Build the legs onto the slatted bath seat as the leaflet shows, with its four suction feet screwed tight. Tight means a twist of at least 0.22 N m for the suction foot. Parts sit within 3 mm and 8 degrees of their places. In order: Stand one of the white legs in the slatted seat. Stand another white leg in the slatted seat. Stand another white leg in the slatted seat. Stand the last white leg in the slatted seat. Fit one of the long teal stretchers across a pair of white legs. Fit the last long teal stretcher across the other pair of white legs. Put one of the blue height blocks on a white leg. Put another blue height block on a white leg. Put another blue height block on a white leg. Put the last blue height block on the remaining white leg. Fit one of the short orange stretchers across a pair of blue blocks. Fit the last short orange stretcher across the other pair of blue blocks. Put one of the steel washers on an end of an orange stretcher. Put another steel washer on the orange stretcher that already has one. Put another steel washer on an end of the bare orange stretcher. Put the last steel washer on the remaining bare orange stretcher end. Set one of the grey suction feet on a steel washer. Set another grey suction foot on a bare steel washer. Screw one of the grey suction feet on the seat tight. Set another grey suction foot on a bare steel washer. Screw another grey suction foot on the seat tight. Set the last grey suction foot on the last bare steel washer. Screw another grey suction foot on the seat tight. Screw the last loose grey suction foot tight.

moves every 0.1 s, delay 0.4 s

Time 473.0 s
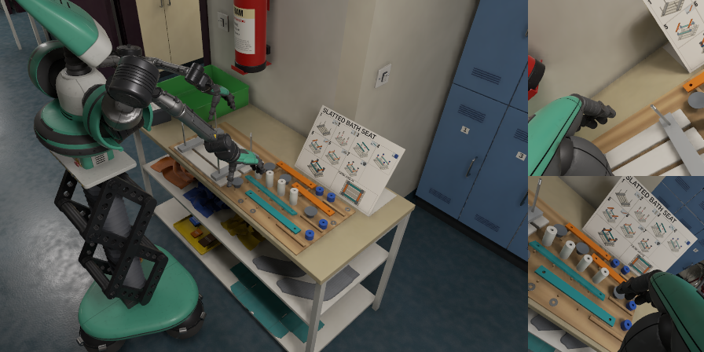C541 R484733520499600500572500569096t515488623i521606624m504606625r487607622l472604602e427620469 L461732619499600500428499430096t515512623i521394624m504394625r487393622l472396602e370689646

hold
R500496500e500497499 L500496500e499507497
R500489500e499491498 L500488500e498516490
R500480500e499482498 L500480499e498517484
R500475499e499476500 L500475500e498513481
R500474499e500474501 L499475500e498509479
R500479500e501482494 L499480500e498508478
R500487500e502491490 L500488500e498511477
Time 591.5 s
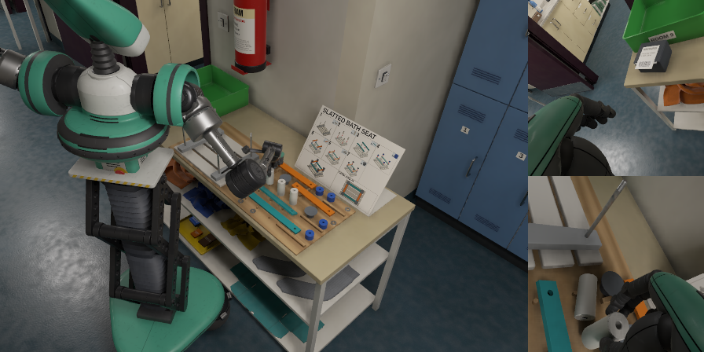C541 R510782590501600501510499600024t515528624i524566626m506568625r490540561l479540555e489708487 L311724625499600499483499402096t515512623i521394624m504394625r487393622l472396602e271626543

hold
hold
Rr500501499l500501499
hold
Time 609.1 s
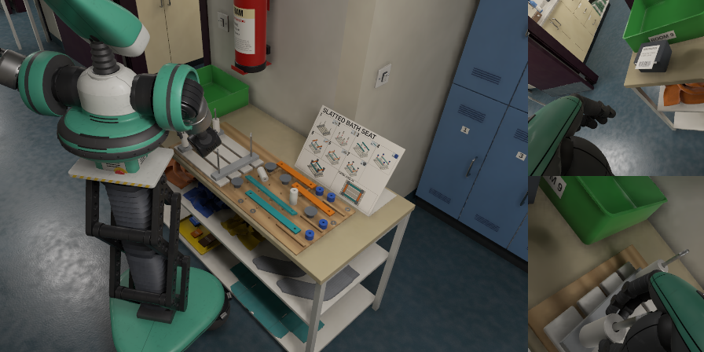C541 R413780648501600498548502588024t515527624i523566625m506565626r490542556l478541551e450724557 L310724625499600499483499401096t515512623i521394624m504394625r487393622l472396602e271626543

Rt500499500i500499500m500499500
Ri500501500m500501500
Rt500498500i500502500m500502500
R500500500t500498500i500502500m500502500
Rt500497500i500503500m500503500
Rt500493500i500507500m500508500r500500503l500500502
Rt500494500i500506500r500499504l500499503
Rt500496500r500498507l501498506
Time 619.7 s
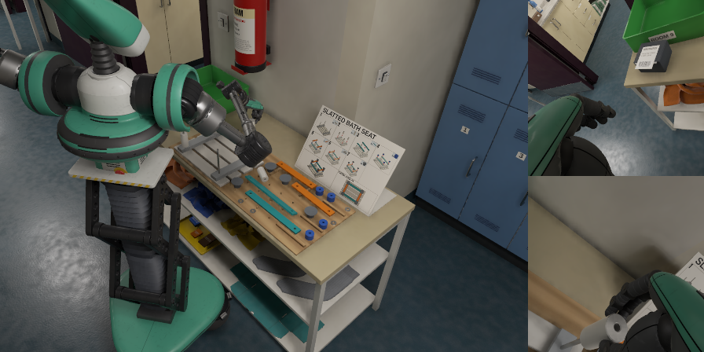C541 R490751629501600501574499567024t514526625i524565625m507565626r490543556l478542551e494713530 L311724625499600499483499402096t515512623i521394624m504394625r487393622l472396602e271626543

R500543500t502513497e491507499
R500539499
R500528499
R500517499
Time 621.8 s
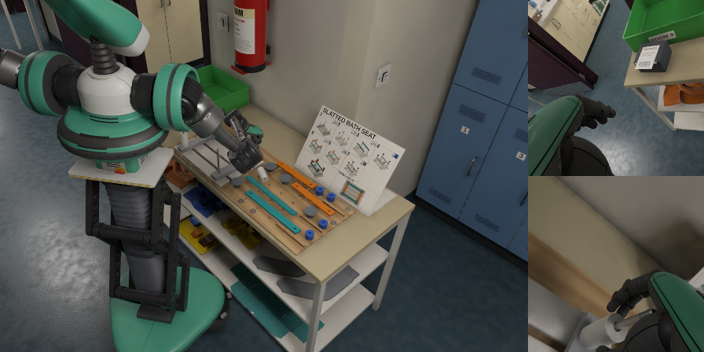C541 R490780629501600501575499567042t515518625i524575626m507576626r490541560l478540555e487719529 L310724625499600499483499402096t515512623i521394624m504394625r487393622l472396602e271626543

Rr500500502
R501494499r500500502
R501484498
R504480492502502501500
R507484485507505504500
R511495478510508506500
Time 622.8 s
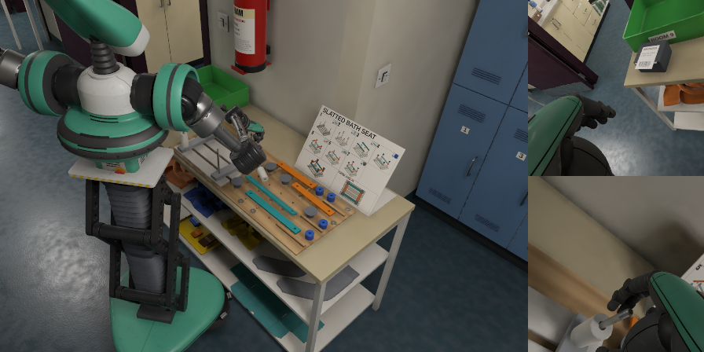C541 R491774625498600507578497563042t515518625i524575626m507575625r490541566l478539559e491717520 L310724625499600499483499402096t515512623i521394624m504394625r487393622l472396602e271626543

R514516470513511508500
R514516470514511508500
R514516470514511508500
R513514473512509507500
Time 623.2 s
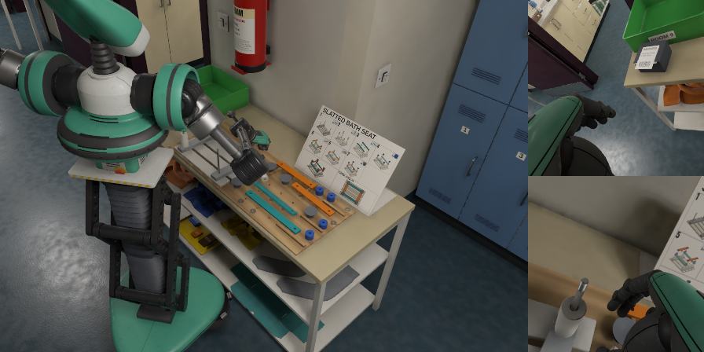C541 R497778614489596527587496550042t515518625i524575626m507575625r490541566l478539559e491714504 L311724625499600499483499402096t515512623i521394624m504394625r487393622l472396602e271626543

R510511478510507506500
R506508485506505504500
R502504493503503502500
hold
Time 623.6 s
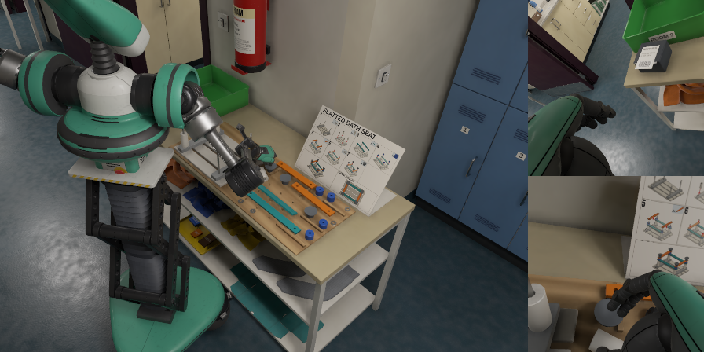C541 R502783604485588544593498537042t515518625i524575626m507575625r490541566l478539559e487713493 L311724625499600499483499402096t515512623i521394624m504394625r487393622l472396602e271626543

hold
hold
hold
R500509501
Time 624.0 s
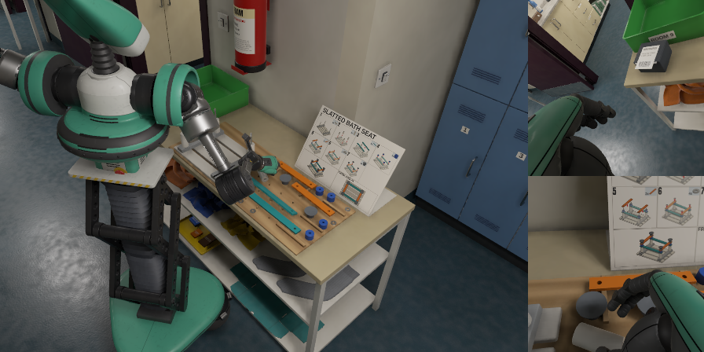C541 R504786598483582554595500530042t515518625i524575626m507575625r490541566l478539559e481714486 L310724625499600499483499401096t515512623i521394624m504394625r487393622l472396602e271626543

R499518501500499499500
R499524500e491510508
R500524500e492510508
R500520500
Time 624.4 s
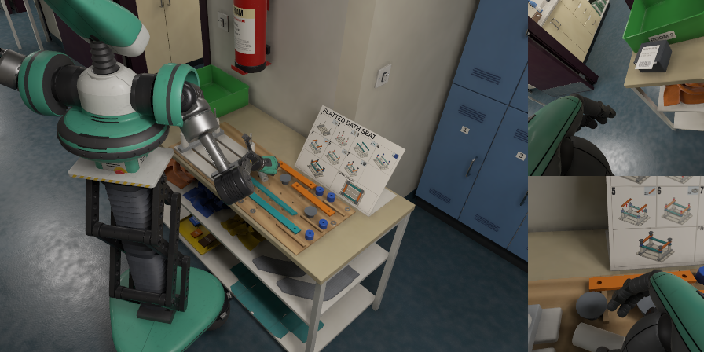C541 R505786598483582554595500530042t515518625i524575626m507575625r490541566l478539559e480714486 L310724625499600499483499402096t515512623i521394624m504394625r487393622l472396602e271626543

R499514500
R499507500
hold
hold
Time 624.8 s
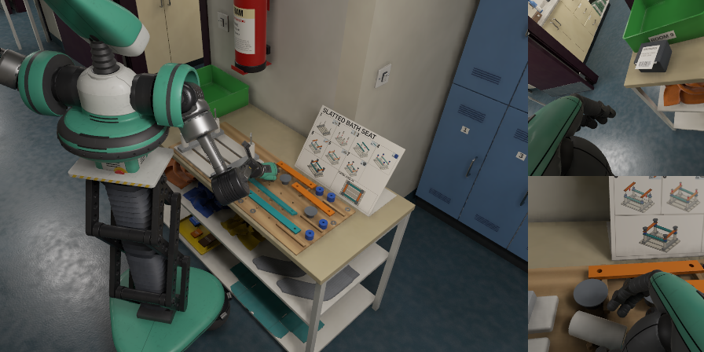C541 R504797598483582554595499531042t515518625i524575626m507575625r490541566l478539559e476719490 L310724625499600499483499401096t515512623i521394624m504394625r487393622l472396602e271626543

Rt500504500i500496500m500497500
Rt500510500i500490500m500492500
Rt500513500i500487500m500488500
Rt500511500i500493500m500488500
Rt500500499i499499499m500495500
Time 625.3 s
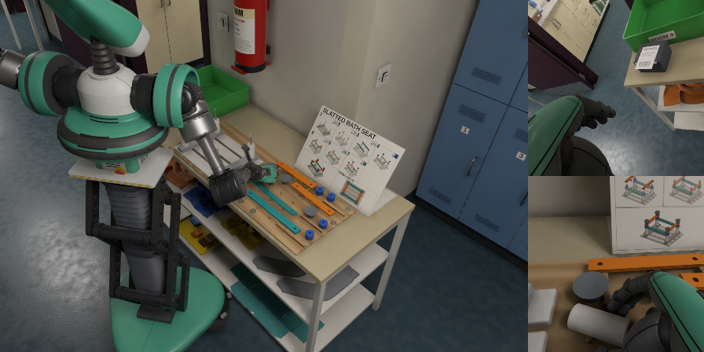C541 R504799598483582554595499531042t515518625i524575626m507575625r490541566l478539559e475720491 L310724625499600499483499402096t515512623i521394624m504394625r487393622l472396602e271626543

Rt500506498i499494498m499500499
Rt500511497i499492498m499498498r500500498l501500499
Rt501516496i499491498m499496498r500500497l501500497
R500499499m500495498
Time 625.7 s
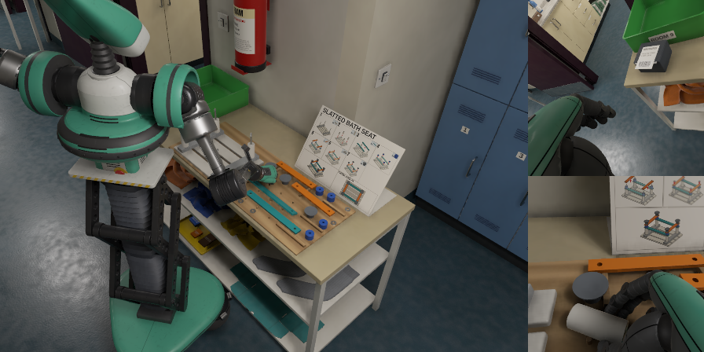C541 R504799598484582554595499530026t515525626i525567627m507566626r490541566l478539559e475720491 L311724625499600499483499402096t515512623i521394624m504394625r487393622l472396602e271626543

R501494499r500500497
R501487500t501513497i499491498r500500497l500500498
R501476501l500500498
R500469500r500500497l500501498
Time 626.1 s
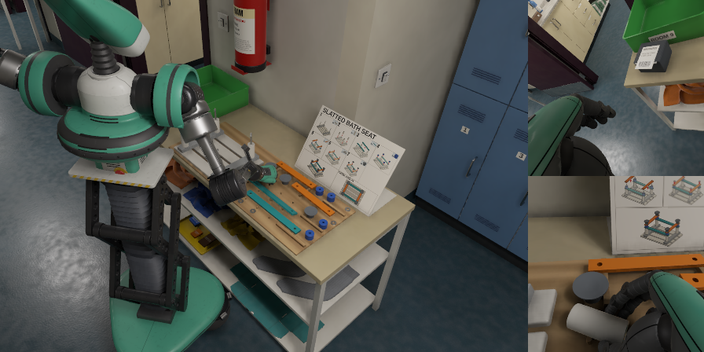C541 R504799598483582554595499531025t515526625i524567626m506566625r490541563l479539557e475720491 L310724625499600499483499402096t515512623i521394624m504394625r487393622l472396602e271626543

R500469500e516484491
R500476500r499501497l500501498
R500486501
hold
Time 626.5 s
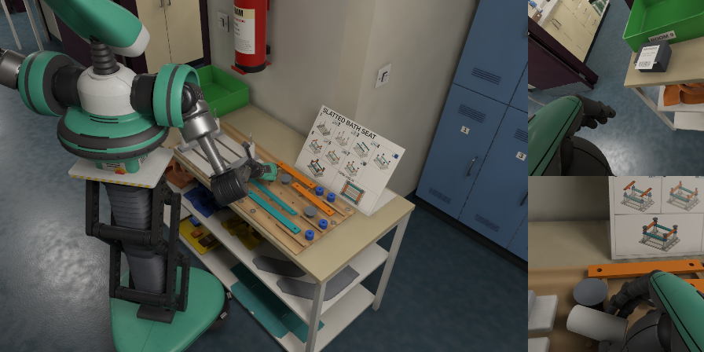C541 R504792598484582554595499530025t514526625i524566626m506566625r491540560l479540555e479717488 L311724625499600499483499402096t515512623i521394624m504394625r487393622l472396602e271626543

Rt503514497r500501499l500501498
hold
R500499499499500500500
R503498497495500499500r500501499
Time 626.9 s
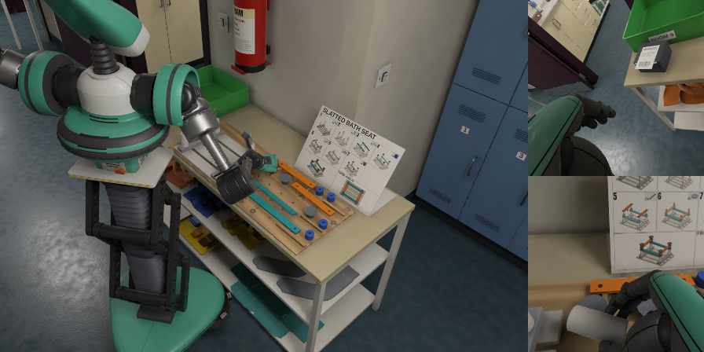C541 R504784598483583554595499531025t514526625i524566626m507566625r490541557l478541553e482713486 L310724625499600499483499402096t515512623i521394624m504394625r487393622l472396602e271626543

R507497496491500497500
R511496494486500495500
R512495493482500494500
R513495493481500493500
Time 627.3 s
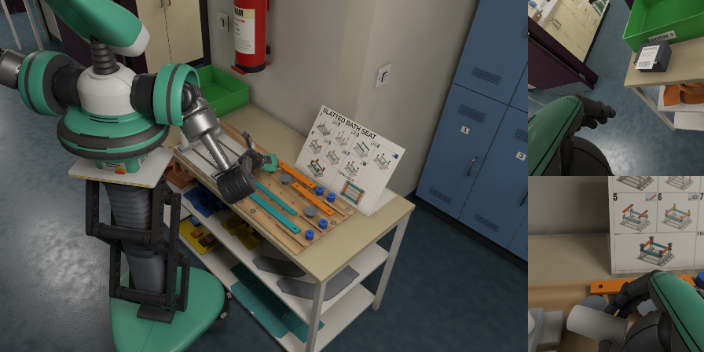C541 R504784598483583553595499531025t515526625i524566626m507566625r490542557l478542551e483712486 L310724625499600499483499402096t515512623i521394624m504394625r487393622l472396602e271626543

R513495492480500493500
R514495492480500493500e518493520
R514495492480501494500e516494521
R513496492480501494500
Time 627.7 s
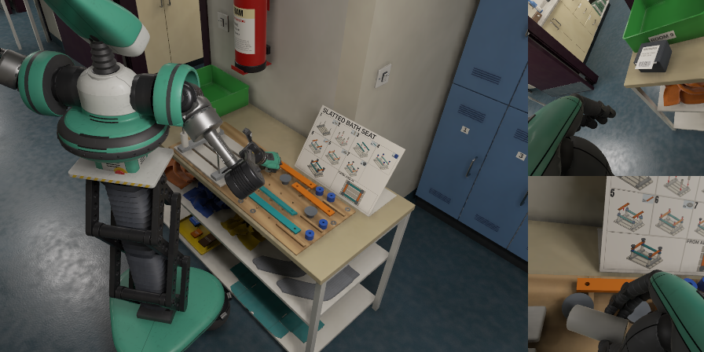C541 R509782595490593535595499531025t515526625i524566626m507566625r490543556l478542551e491708491 L311724625499600499483499402096t515512623i521394624m504394625r487393622l472396602e271626543

R513496493480500494500
R513496493480500493500
R513496492480500493500
R513496492480500493500
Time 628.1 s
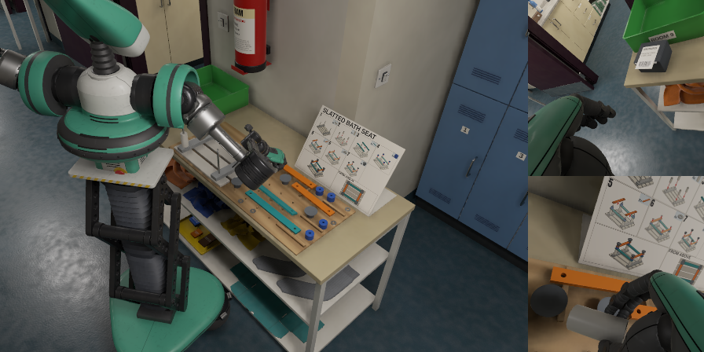C541 R514781591497599511595499530025t515526625i524566626m507566625r490543556l478542551e496706496 L310724625499600499483499401096t515512623i521394624m504394625r487393622l472396602e271626543

R513497492481500494500
R512498492481500494500
R512498492480500493500
R513498492480500493500
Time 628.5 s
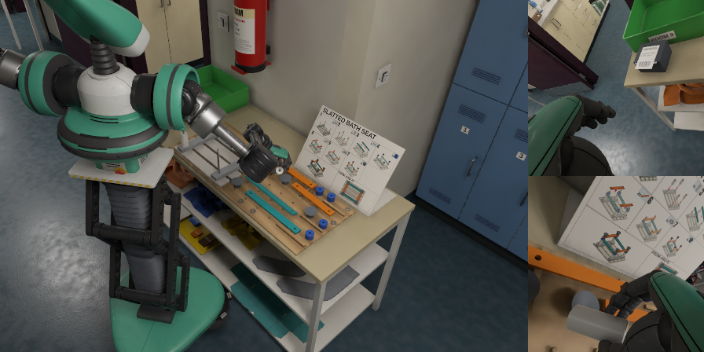C541 R520780586507598480595499530025t515526625i524566626m507566625r490543556l478542551e499707507 L310724625499600499483499402096t515512623i521394624m504394625r487393622l472396602e271626543

R513498492481500493500
R513498492481500494500
R512499492480500493500
R511501493480500493500
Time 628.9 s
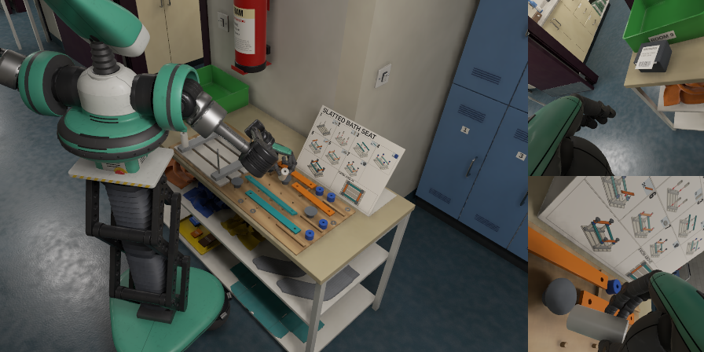C541 R526779581516587454595499530025t515526625i524566626m507566625r490543556l478542551e498710516 L311724625499600499483499401096t515512623i521394624m504394625r487393622l472396602e271626543

R509505494482500494500
R508512495488500496500
R506517495494500498500
R503513497
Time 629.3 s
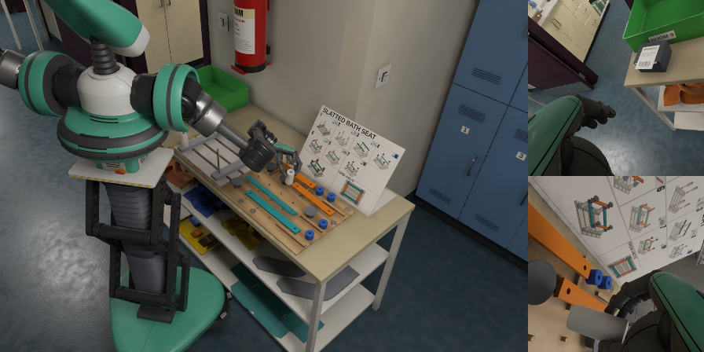C541 R531778577523569431595499530025t515526625i524566626m507566625r490543556l478542551e496712524 L311724625499600499483499402096t515512623i521394624m504394625r487393622l472396602e271626543

hold
hold
R500500499
R500501499
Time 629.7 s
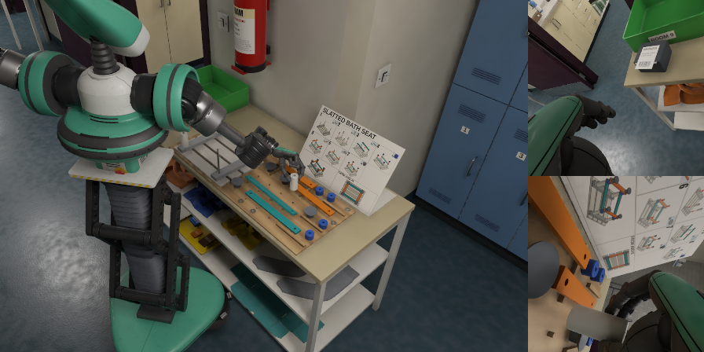C541 R535782574525557422595499530025t515526625i525566626m507566625r490543556l478542551e493714530 L310724625499600499483499402096t515512623i521394624m504394625r487393622l472396602e271626543

R500506500
R500512500499500501500
R499515500
R499513500499499502500
